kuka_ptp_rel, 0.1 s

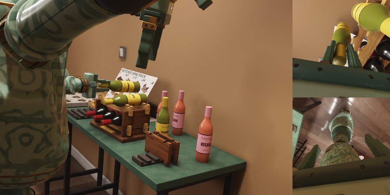R joints 139 71 -98 130 -94 127 -132, 278 -268 451, -9 12 -99, -48 -88 -6, 110. L joints 47 99 -100 124 -28 -85 76, 374 540 245, 91 40 -5, -5 -2 -100, 29. Torso joints 376. Base. Camera 69 -852 495, 34 92 -20, 94 -33 9

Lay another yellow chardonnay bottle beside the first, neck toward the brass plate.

L: PTP_REL {A1 -0.84, A2 -1.19, A3 -1.24, A4 -1.71, A5 -1.47, A6 -2.22, A7 2.75}
L: GRIP(0.0)
